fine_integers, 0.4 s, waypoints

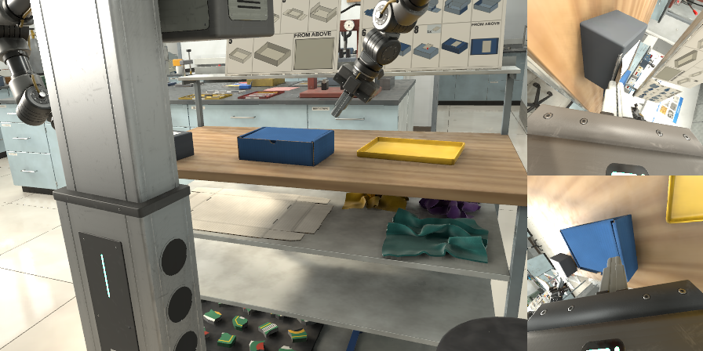R 540 -131 134, -2 57 -82, 3 -82 -58, 0. L 302 378 90, 79 -49 -37, 41 -3 91, 0. Base. Camera -595 -582 331, 81 50 -29, 51 -86 -5
53987,-13097,13351,-25285,-433,114,0,30239,37811,9002,16395,11305,5395,43,0,0,0

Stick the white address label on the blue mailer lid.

53994,-13102,13352,-25288,-431,116,9,29069,37904,11400,16483,11432,5262,0,-3,0,1
